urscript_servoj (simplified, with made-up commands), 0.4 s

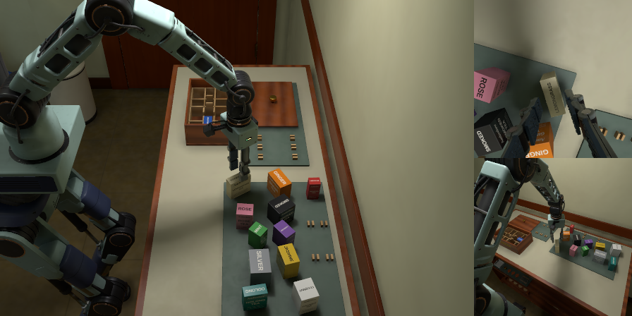R joints 5 41 10 97 -10 43 -21, 551 20 110, 0 0 -100, -51 86 0, 39. Torso joints 370. Base. Camera 528 -906 1077, 1 71 -71, 100 -1 1
servoj([0.0959, 0.7163, 0.1816, 1.6939, -0.1748, 0.7458, -0.3699])
rq_move(182)
set_torso([0.370])
set_base([0.000, 0.000, 0.0000])

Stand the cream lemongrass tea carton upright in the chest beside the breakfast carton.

servoj([0.0920, 0.7379, 0.1781, 1.6943, -0.1803, 0.7244, -0.3699])
set_base([0.000, 0.000, -0.0001])
